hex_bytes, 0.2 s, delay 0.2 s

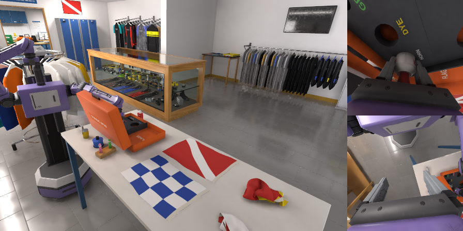R -994 335 1405, 0 100 0, 79 0 61, 94. L -412 718 1330, 3 94 -34, 100 0 8, 51. Base. Camera 776, 1 41 91, 100 -2 0

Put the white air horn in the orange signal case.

8008008008008008000007FE805802800800800915800800800
